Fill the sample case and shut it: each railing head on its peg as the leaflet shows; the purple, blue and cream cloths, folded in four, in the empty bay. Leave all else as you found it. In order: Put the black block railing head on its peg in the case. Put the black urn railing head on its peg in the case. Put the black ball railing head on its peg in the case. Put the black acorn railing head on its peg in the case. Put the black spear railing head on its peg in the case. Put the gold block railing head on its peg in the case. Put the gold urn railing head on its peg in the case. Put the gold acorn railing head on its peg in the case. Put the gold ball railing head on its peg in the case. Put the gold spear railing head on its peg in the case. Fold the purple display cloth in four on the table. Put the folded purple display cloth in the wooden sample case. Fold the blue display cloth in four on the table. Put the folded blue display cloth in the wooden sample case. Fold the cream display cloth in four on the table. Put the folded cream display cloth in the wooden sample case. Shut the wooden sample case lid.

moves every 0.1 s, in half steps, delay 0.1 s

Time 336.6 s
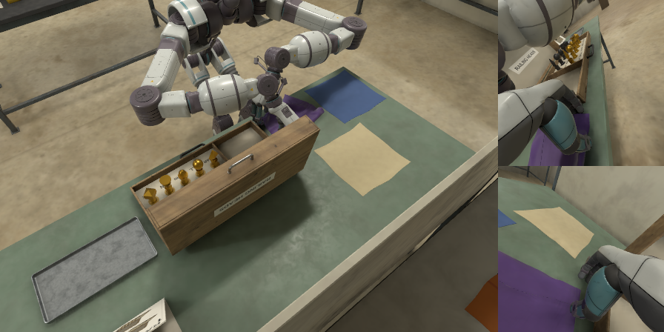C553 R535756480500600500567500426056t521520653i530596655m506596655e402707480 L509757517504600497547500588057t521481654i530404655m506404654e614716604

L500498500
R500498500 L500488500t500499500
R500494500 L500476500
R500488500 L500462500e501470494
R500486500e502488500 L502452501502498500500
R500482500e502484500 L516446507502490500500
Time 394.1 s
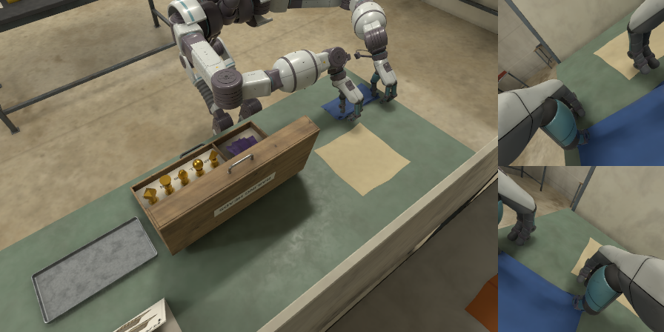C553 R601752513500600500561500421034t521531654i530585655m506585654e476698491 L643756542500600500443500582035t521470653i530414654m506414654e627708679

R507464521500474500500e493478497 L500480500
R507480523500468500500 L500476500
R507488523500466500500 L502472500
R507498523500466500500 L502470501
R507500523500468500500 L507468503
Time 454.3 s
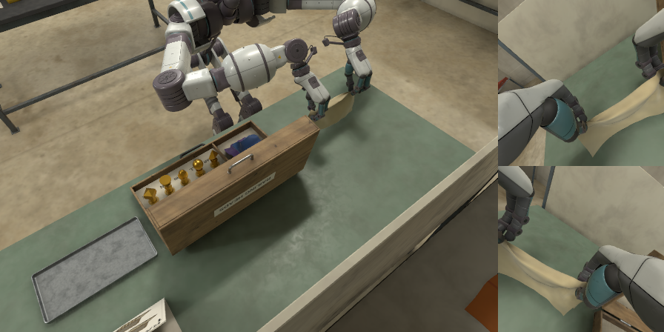C553 R557724482500600500559499419000t522550651i530568654m506566653e429688479 L600720512500600500442500581000t523450652i530432654m506436652e627692638

hold
hold
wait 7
R500504500 L500504500
R500506500 L500508500
R500512500 L500514500
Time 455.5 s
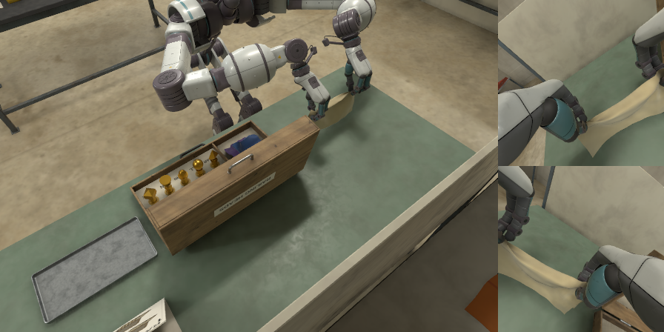C553 R557724482500600500559499419000t522550651i530568654m506566653e429688479 L600720512500600500442500581000t523450652i530432654m506436652e627692638

R500514500 L498518500
R500520500 L499524502
R499522502 L497526505
R496522507 L494524510
R492518510e492502500 L489520515
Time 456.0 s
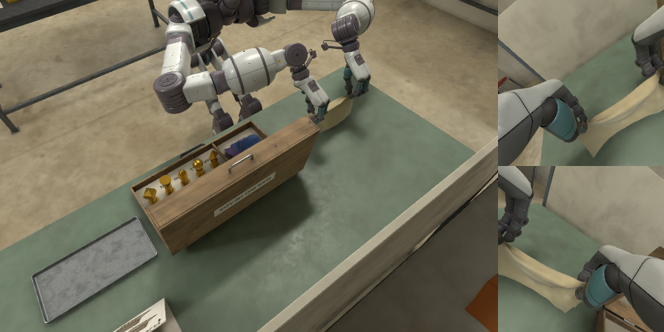C553 R557729482500600500559499419000t522550651i530568654m506566653e429691479 L600726512500600500442500581000t523450652i530432654m506436652e627695639

R489514515 L486514520
R488510517 L485510522
R486512520 L485508522e501496514
R488510519 L485508522
R490514517 L485510522
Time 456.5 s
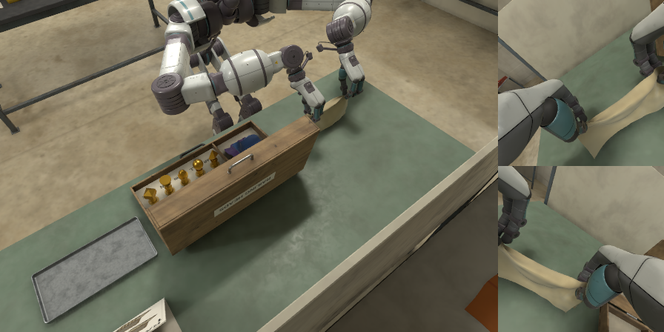C553 R554733486501600499559499419000t522550651i530568654m506566653e426692479 L596730517500600499442501581000t523450652i530432654m506436652e628696643

R492518510 L486514520
R495518505 L489512515
R499516502 L491512512
R499512502 L494510510
R499506502 L497506505
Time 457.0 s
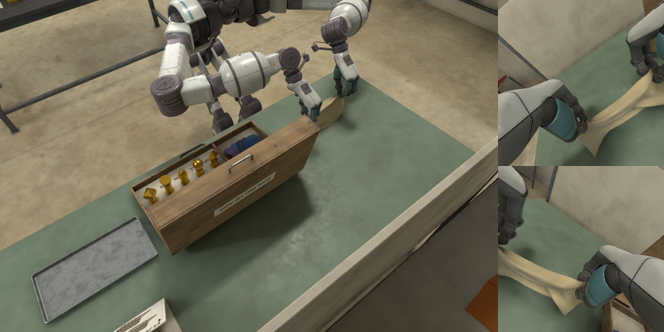C553 R553737489500600499559499419000t522550651i530568654m506566653e425694479 L593733522500600499442501581000t523450652i530432654m506436652e628697646

L499504502
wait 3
R500500500
hold
hold
R499500502 L497498503
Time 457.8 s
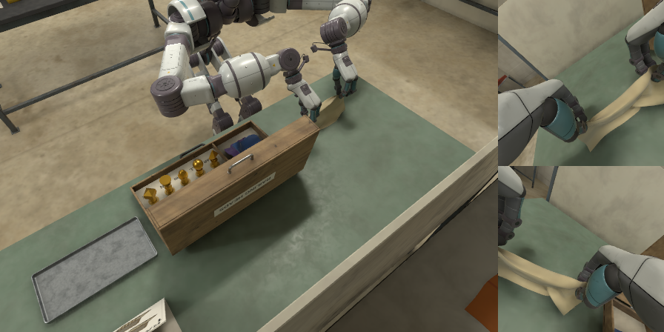C553 R552738489500600499559499419000t522550651i530568654m506566653e425695479 L592734523500600500442500581000t523450652i530432654m506436652e628698647

R497500505 L494496508
R494500508 L491494512
R491502512 L486492518
R488502517 L483492523
R487504522 L478492528
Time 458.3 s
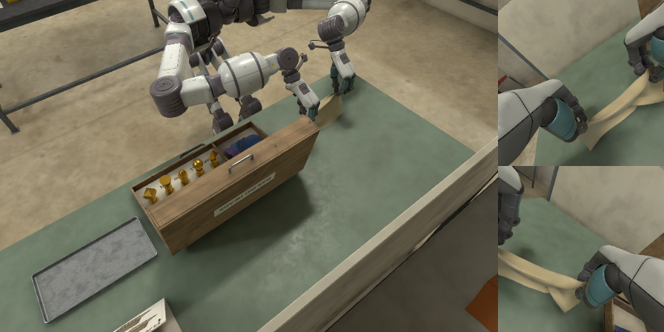C553 R551738491500600499559499419000t522550651i530568654m506566653e424695479 L589732526500600499442501581000t523450652i530432654m506436652e628698648

R485504522e492496500 L476494530e501488512
R485506522 L474498531
R486506520 L478500528
R490506517 L481500523
R493506512 L486502518
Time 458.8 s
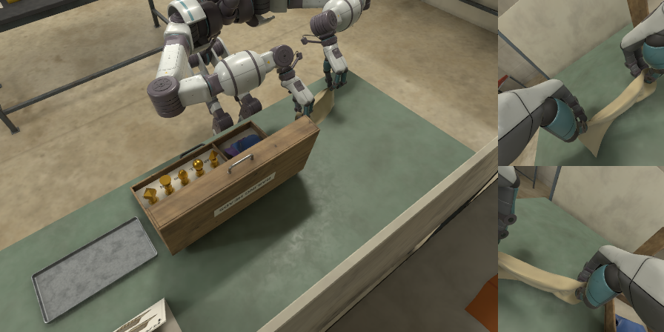C553 R547740497501600499559499419000t522550651i530568654m506566653e422695478 L583731534501600499442501581000t523450652i530432654m506436652e629696652

R494504508 L491502512
L494500508
hold
R500500500
hold
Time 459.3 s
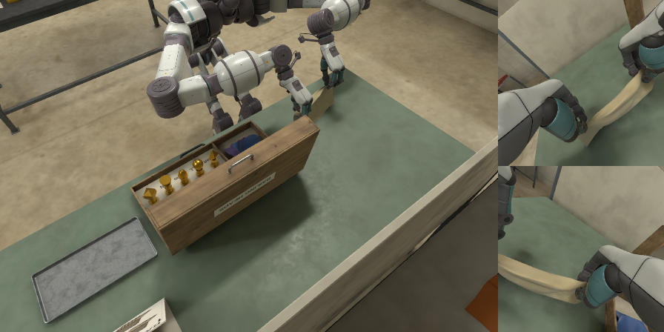C553 R546740498500600499559499419000t522550651i530568654m506566653e421696478 L581731536500600499442501581000t523450652i530432654m506436652e629696653

hold
hold
hold
R500498502
hold
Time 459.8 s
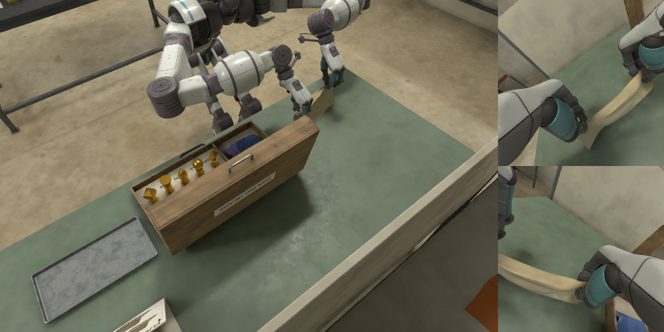C553 R546740498500600499559499419000t522550651i530568654m506566653e421696478 L581732536500600500442500581000t523450652i530432654m506436652e629696653

hold
hold
hold
hold
hold
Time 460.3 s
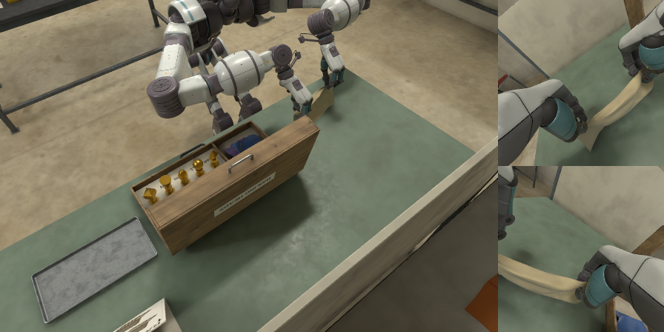C553 R546740499500600499559499419000t522550651i530568654m506566653e422696478 L581732536500600500442500581000t523450652i530432654m506436652e629696653

R497502503500498500500 L497504503500498502500
R495506505 L495508505502496501500
R494508508502496501500 L492514510502494501500
R493510512503494503500 L491518512502494501500
R489514515503492503500 L488522517502492501500
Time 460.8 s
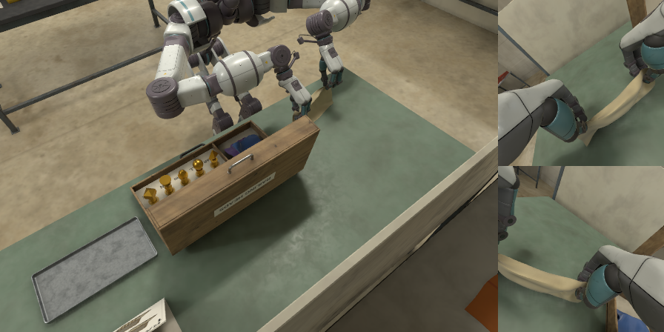C553 R545741500500600500561500420000t522550651i530568654m506566653e421696478 L580734537499600501439499579000t523450652i530432654m506436652e629697653

R486516520505492503500 L486524518505492503500
R484518520505492503500e484502500 L484526518505492503500
R486520520505492503500 L484528518505492503500e499502496
R486520518505492505500 L486530518505492503500
R486522518505492505500 L486530518505492505500
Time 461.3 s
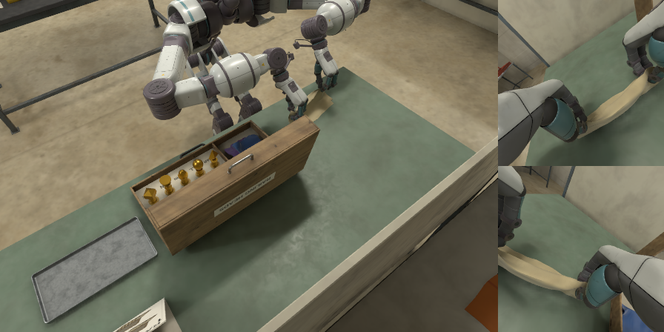C553 R541746505497600504566505425000t522550651i530568654m506566653e418697479 L576741542496600504433495574000t523450652i530432654m506436652e629699652

R486524518505492505500 L486532518505494505500
R488524517505492505500 L487530515505494505500
R487522515505492505500 L487530515505494505500
R485520516505494505500 L485530516505494505500
R485520516505496505500 L485528516505494503500
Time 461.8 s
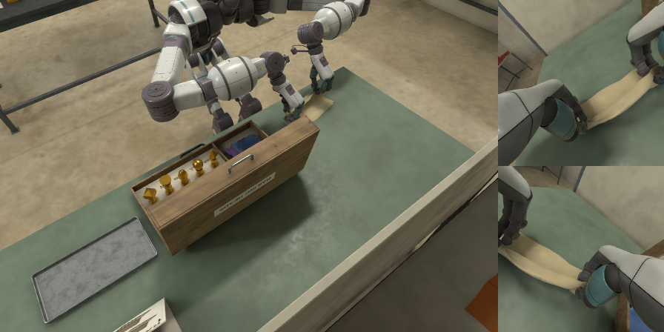C553 R537752510491599508571512431000t522550651i530568654m506566653e415700479 L572749547491599508429488570000t523450652i530432654m506436652e629702652

R487518513505496503500 L487526515505496503500
R490516511505496503500 L487522513505496503500
R492512510 L487518513e502502501
R492510508 L488514511502498501500
R492508508500500502500 L492512510503498503500
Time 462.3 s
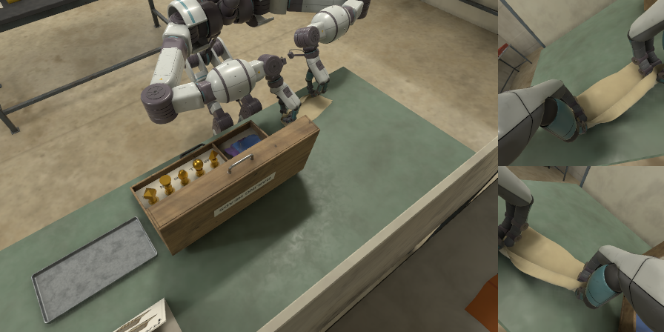C553 R534756513488599511573516433000t522550651i530568654m506566653e414703479 L568755551489599511427484567000t523450652i530432654m506436652e629705652

R495506505 L493508506
R497506505502498501500 L497506505
Re498494500
hold
hold
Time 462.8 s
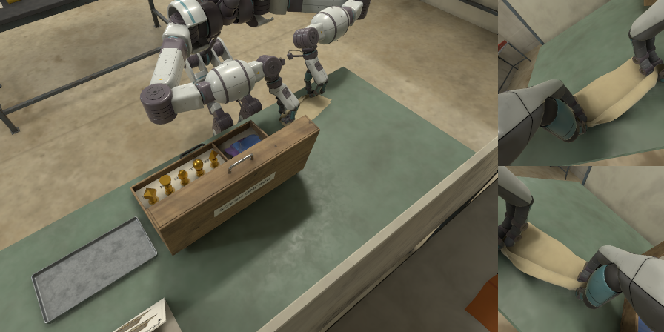C553 R532758514487599512573517434000t522550651i530568654m506566653e413703479 L567757552487598512427482566000t523450652i530432654m506436652e629706652

hold
Rt502517494i499487495m500497499 L498500500t501481493i499514495m500502499
R499500502t501505498i500497498m500504500 Lt500494498i500504498m500495501
R495500505t500491501i500507500m500511501 L497500503t499508501i500493500m500487502
R491500506t500486502i501511501m500512502 L495500505t499513501i501489500m500485502
R492500508t500484503i500511502m500510502 L493500506t499515501i500488500
R490500509t500492502i500506501m500504501 L493500506t500508501i500493501
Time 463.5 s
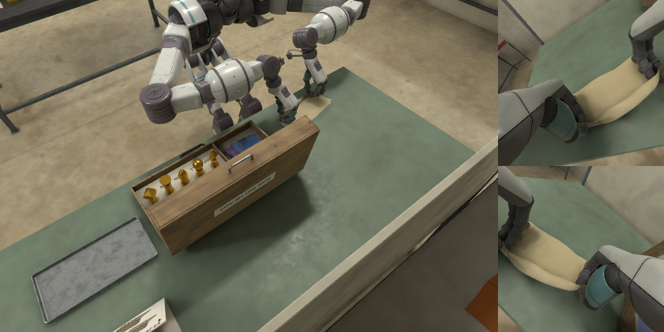C553 R531758515487599512573517434010t522544652i530574654m506575654e412703479 L566757553487598512427482566009t522456652i530427654m506425654e629706652

R490500509t500498500 L492500508
R490500509 L492500508
R490500511 L492500508t500499500i500501500
R490500511 L492500508
R490500511 L492500508
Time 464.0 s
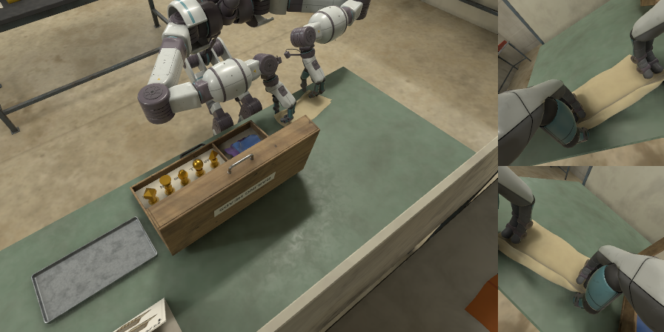C553 R529758518488599512573517434022t522537653i530580655m506579655e411703479 L564757555487598512427483566023t521464653i530420655m506420654e629706652

R490500509 L493500506
R489500507 L493500506
R491500506 L495500505
R495500505 L497500503
R499500504
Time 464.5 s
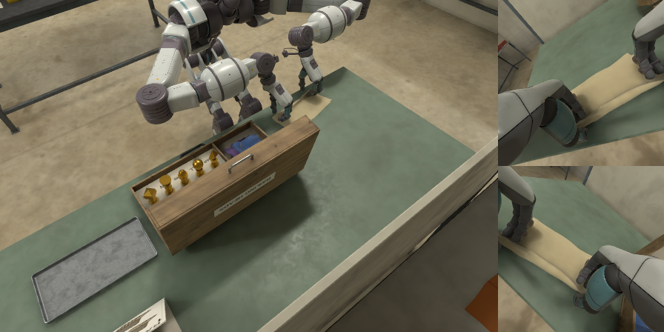C553 R526758520487599512573517434022t522537653i530580655m506579655e409703479 L562757557487598512427483566023t521463653i530421655m506420654e629706652

hold
hold
L498500500
hold
hold
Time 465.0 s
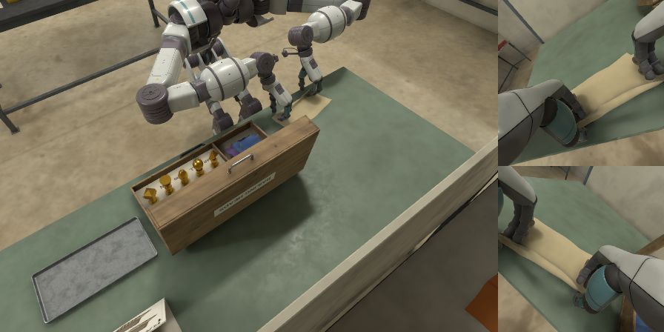C553 R526758520487599512573517434022t522537653i530580655m506579655e409703479 L562757557487598512427482566023t521463653i530421655m506420654e629706652

hold
R500486500t500496500i500503500m500504500 L500496500t500503500i500497500m500497500
R500470500t500493500i500507500m500507500e502478500 L500490500t500507500i500493500m500494500
R500448500500498500500t500490500i500510500m500510500e504466501 L500482500t500510500i500490500m500491500
R502436501500494500500t500491500i500509500m500509500e502466500 L500478502t500511500i500489500m500489500
R511446502500484498500e500474500 L500474500t500512500i500489500m500489500
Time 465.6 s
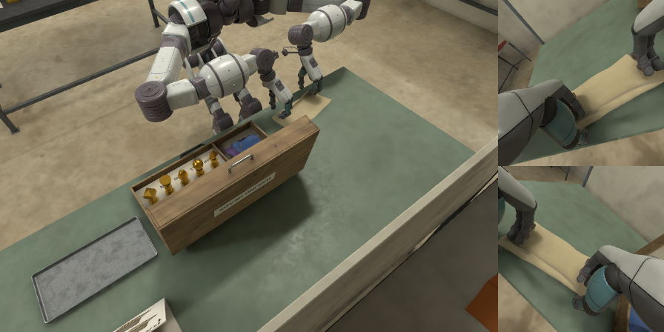C553 R526751520487599512574517435035t521531653i530586655m506586655e409699479 L561755557487598512427482566034t521469653i530415655m506415654e629705651

R517464504499472496500 L502470500t500510500i500491500m500490500
R520480506499468496500 L504464499
R520490506501466496500 L508462500e501476506
R520494506501466496500 L518460500498502499500e502474518
R519498504501468496500 L529464501498504499500
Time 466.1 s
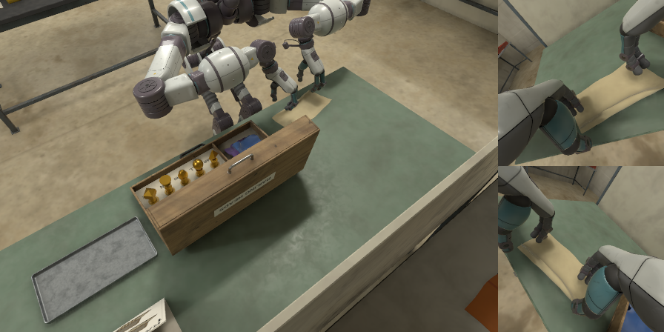C553 R530742522488599508588515454046t521525653i530591655m506592655e409696479 L562746557487598512427483566060t521482653i530402655m506402655e629701652

R520502506501468496500 L538472504497506497500
R520502506501466496500 L546480502495506497500
R520502506499466494500 L549486501495506497500
R520502506501468494500 L549490501495506497500
R519502504501468496500e506506499 L549490501497506497500
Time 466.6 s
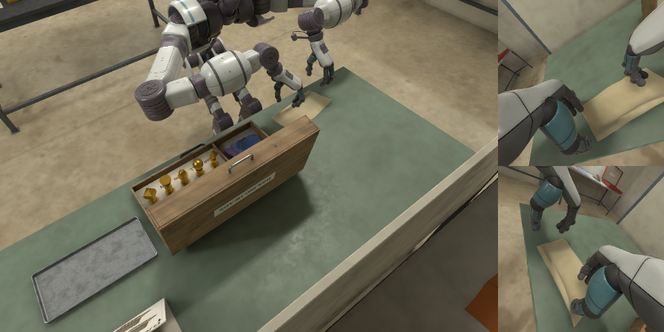C553 R536742523490599504598511484046t521525653i530591655m506592655e410699479 L573739557490599509430487570060t521482653i530402655m506401655e629698662

R519502504501466496500e510504500 L549488501497506497500
R519502504501466496500 L549488501495506497500
R518502506501468496500 L548488503495506495500
R520502506501468496500 L548490503495506495500
R520502506499466496500 L549488501495506497500
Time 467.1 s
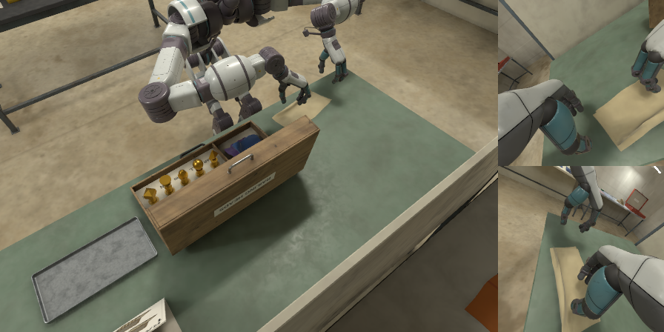C553 R541743524493600502599507515046t521525653i530591655m506592655e413702479 L586736558494600506434491575060t521482653i530402655m506401655e628698674

R519502504499466496500 L549488501495506497500
R520502506501468496500 L546488502495506497500e494492536
R520502506501468496500e529510500 L544490502495506497500
R519502504501466496500e529508500 L539490501497506497500
R520502506499466496500 L535490500497504497500
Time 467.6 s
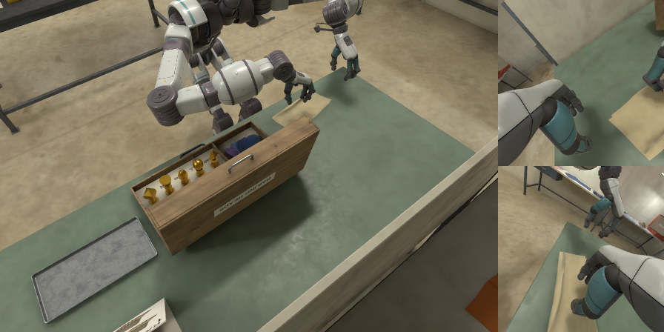C553 R546743526496600500589503545046t521525653i530591655m506592655e419706479 L599733558497600503438496579060t521482653i530402655m506401655e627697684

R517504504500468498500 L531492499497504497500
R517502504501472498500 L525494500
R515500503501476498500 L521496501498502499500
R511502502500484498500 L515498501
R506502501500490498500 L511498502
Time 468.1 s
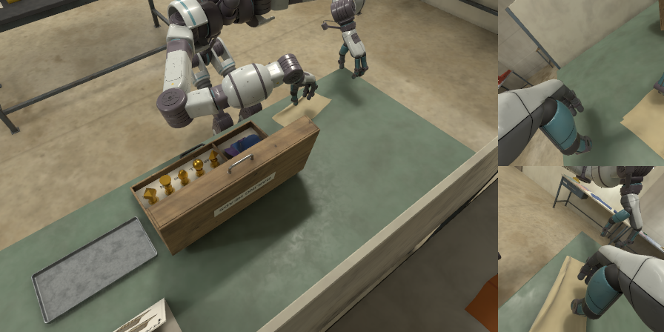C553 R551743527500600500573500568046t521525653i530591655m506592655e428709479 L607731558500600501441499581060t521482653i530402655m506401655e626697688

R502500501500494498500
R500500500500498500500
L500500500
hold
Rt500499500i500501500m500501500
R502504501
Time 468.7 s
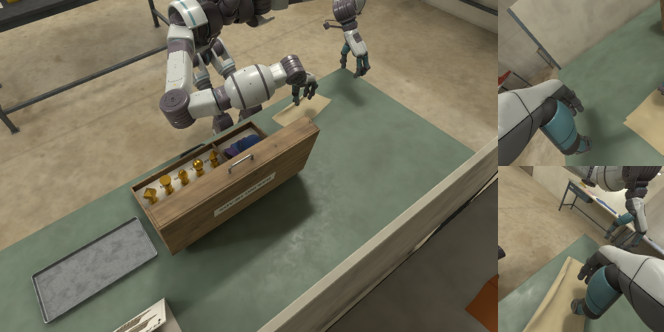C553 R552744527500600500570500572046t521525653i530591655m506592655e429710479 L609731558500600500441499581060t521482653i530402655m506401655e626697689

R502510501
R502518501
R505522503500498500500
R505530505e504508501
R507534504
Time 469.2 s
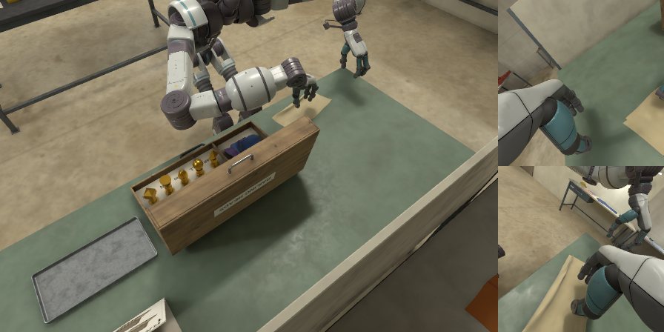C553 R553748528500600500569500572048t521524653i530592655m506592655e430712479 L608731558500600500441499581060t521482653i530402655m506401655e626697689

R507534503
R507532503500498500500
R505528503
R503526503
R500522502
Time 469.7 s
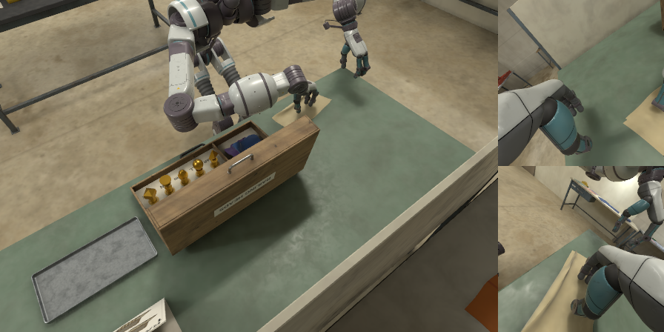C553 R555756529500600500568500573048t521524653i530592655m506592655e431716480 L609731558500600501441499581060t521482653i530402655m506401655e626697689

R500518500
R500512498
R500510498
hold
hold
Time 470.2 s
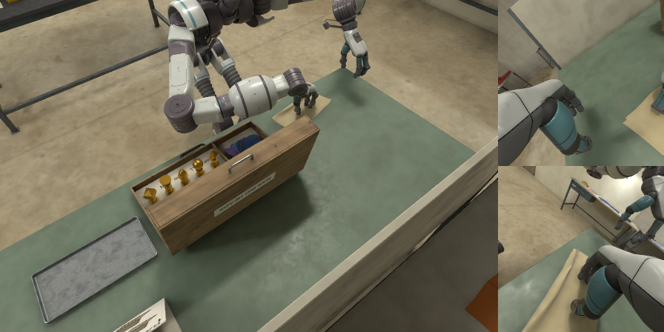C553 R555759529501600500568499573048t521524653i530592655m506592654e431718480 L608731558500600500441500581060t521482653i530402655m506401655e625697689

hold
Rt500503500i500497500m500496500
Rt500506500i500493500m500493500
Rt500510500i500490500m500490500
R500510500t500511500i500488500m500489500
Rt500510500i500495500m500495500
Rt500503500i500495500m500496500
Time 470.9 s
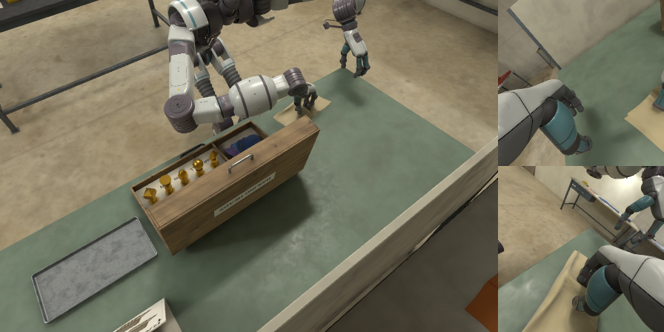C553 R555759529501600500568499573028t521533653i530582655m506581655e431718480 L608731558500600500441499581060t521482653i530402655m506401655e626697689

Rt500502500m500498500
Rt501502499i500497499
Rt502512497i500491497m500495498
Rt502521494i500486496m500493497
hold
Rt501511497
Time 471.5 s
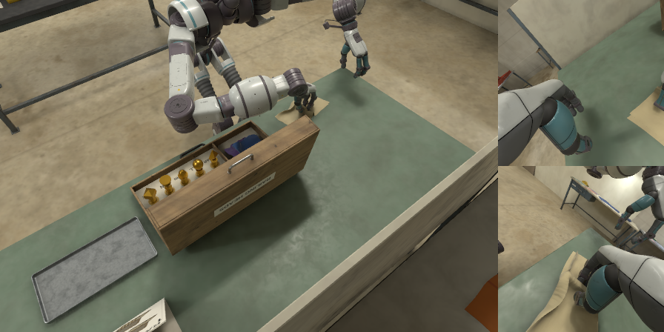C553 R555759529500600500568500573008t522545651i530572652m506575653e431718480 L608731558500600500441499581060t521482653i530402655m506401655e626697689

Rt500504499i500497499m500498500
Rt500500501i500499500m500499501
Rt500498501i500501501m500500501
Rt500496501i500502501m500500501
Rt499495501i500502501
Rt499495502i500503502m500501501
Rt499495502
Ri500504502
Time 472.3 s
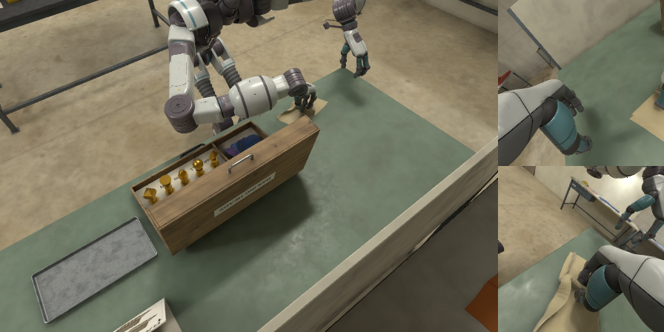C553 R555759529500600500568500573005t522545651i530570653m506572653e431718480 L608731558500600500441499581060t521482653i530402655m506401655e626697689

Ri500503501m500500501
hold
Rt500503500i500499500m500498500
Rt501511497i500493498m500496499
R500506498t502520493i500488496m500493497
Rt503521492i500487495m500492497
hold
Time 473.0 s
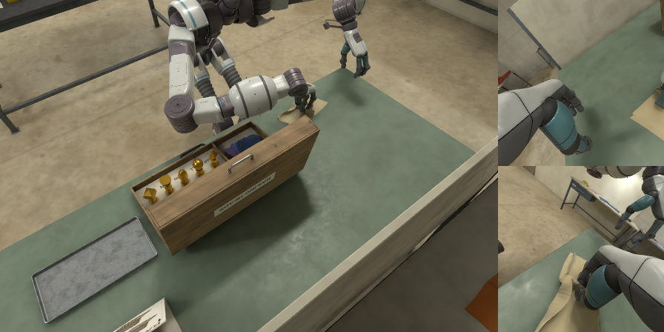C553 R555759529500600500568500573000t522548651i530568653m506569653e431718480 L608731558500600500441499581060t521482653i530402655m506401655e626697689

hold
Ri499487495
Rt502520493m501495498
hold
Rm501494498
Rt502520492i499486494
Ri499485495m500493497
hold
Rt502521492
Ri499485494
hold
Rm500493498
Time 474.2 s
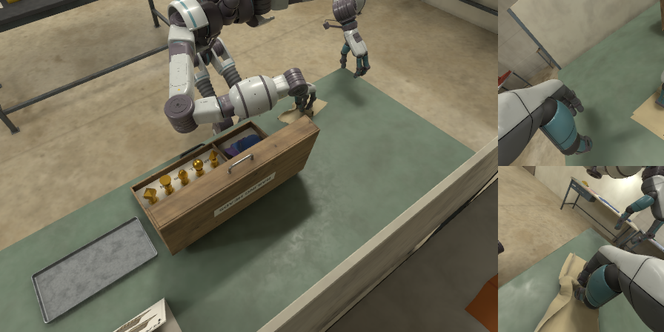C553 R555759529500600500568500573000t522548652i530568654m506567654e431718480 L608731558500600500441499581060t521482653i530402655m506401655e626697689

Rt502522491
R500502500
R500496500t502523491i499484494m501493497
R500486498
R498474500e501478498
R498464500
R500458500t503524491
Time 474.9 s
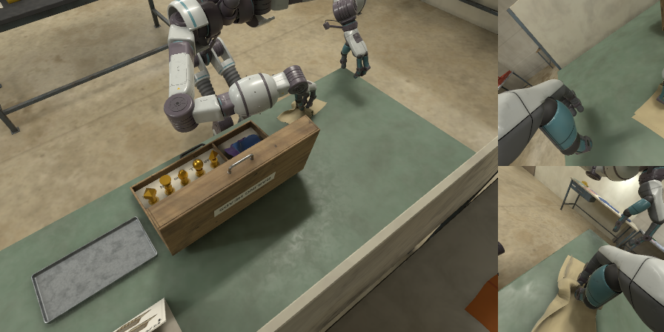C553 R555755529500600500568500573000t522547652i529567654m506565653e431716480 L609731558500600501441499581060t521482653i530402655m506401655e626697689

R500458498
R500456498
R499456496
R499456496i500483493m500493497
R500456498500502500500e501472498
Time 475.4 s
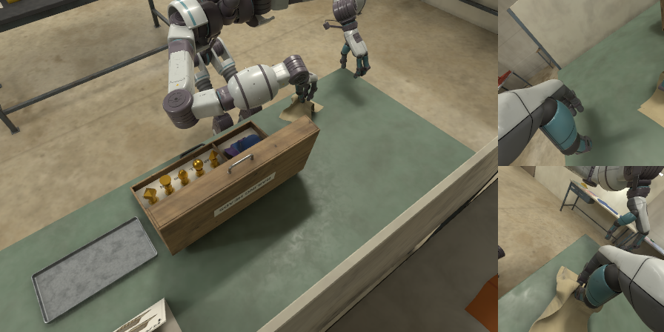C553 R554743528500600500568500573000t522548653i529568654m506565654e432711479 L608731558500600500441499581060t521482653i530402655m506401655e625697689

R500458498
R497458497t502525491
R497456497
R499456494t502525490
R499458494500502500500i499482493
